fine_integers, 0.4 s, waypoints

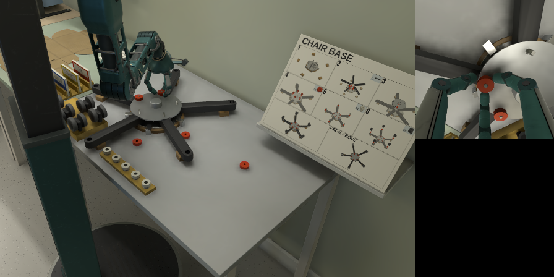R 348 275 850, 0 0 -100, -82 -57 0, 35, tips 0 -25 153, 22 13 152, -23 13 152. Base. Camera -169 -935 1640, 41 67 -61, 87 -50 4
34843,27464,84978,27818,-14545,41,3483,0,-2536,15272,2219,1281,15211,-2266,1308,15236,0,0,0

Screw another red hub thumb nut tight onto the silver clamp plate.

34772,27239,85043,27837,-14574,16,3436,0,-2540,15291,2203,1251,15200,-2222,1283,15322,15,0,0
